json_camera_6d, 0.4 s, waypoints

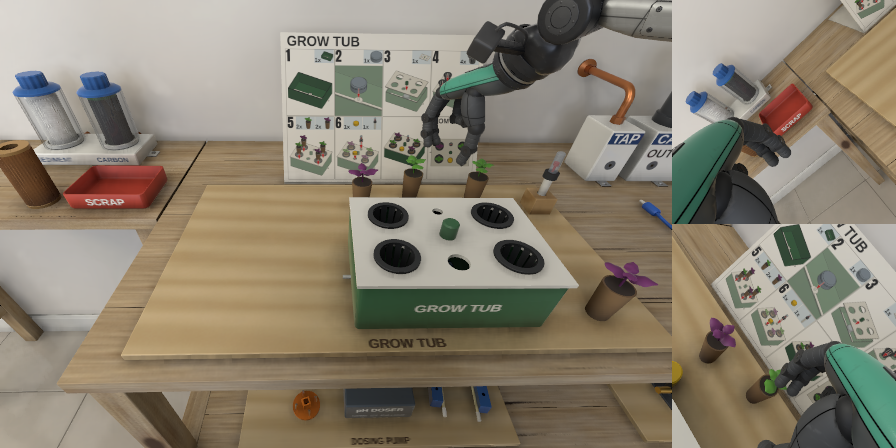R 175 -121 518, -4 76 64, -46 -58 67, 51, tips 15 14 124, 24 80 125, 6 80 125, -10 40 66, -22 39 59. L -418 -40 285, -3 77 63, -7 63 -77, 68, tips 15 -5 124, 24 -88 126, 6 -88 125, -10 -40 66, -22 -39 59. Base. Head -6 29. Camera 390, 2 -77 -63
{"right": {"position": [0.175, -0.121, 0.518], "rotation": [-0.885, 0.275, -0.376, -0.464, -0.583, 0.667], "gripper": 0.051, "thumb": [0.015, 0.014, 0.124], "index": [0.024, 0.080, 0.125], "middle": [0.006, 0.080, 0.125], "ring": [-0.010, 0.040, 0.066], "little": [-0.022, 0.039, 0.059]}, "left": {"position": [-0.418, -0.040, 0.285], "rotation": [0.997, 0.070, -0.037, -0.073, 0.632, -0.772], "gripper": 0.068, "thumb": [0.015, -0.005, 0.124], "index": [0.024, -0.088, 0.126], "middle": [0.006, -0.088, 0.125], "ring": [-0.010, -0.040, 0.066], "little": [-0.022, -0.039, 0.059]}, "base": [0.000, 0.000, 0.000], "head": [-0.099, 0.500]}

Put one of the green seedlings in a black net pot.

{"right": {"position": [0.266, -0.136, 0.591], "rotation": [-0.913, 0.242, -0.328, -0.407, -0.592, 0.696], "gripper": 0.052, "thumb": [0.015, 0.013, 0.124], "index": [0.025, 0.080, 0.125], "middle": [0.006, 0.080, 0.125], "ring": [-0.010, 0.040, 0.066], "little": [-0.021, 0.039, 0.060]}, "left": {"position": [-0.418, -0.040, 0.285], "rotation": [0.997, 0.070, -0.037, -0.073, 0.631, -0.772], "gripper": 0.068, "thumb": [0.015, -0.006, 0.124], "index": [0.024, -0.088, 0.126], "middle": [0.006, -0.087, 0.125], "ring": [-0.010, -0.040, 0.066], "little": [-0.021, -0.039, 0.059]}, "base": [0.000, 0.000, 0.000], "head": [-0.098, 0.500]}
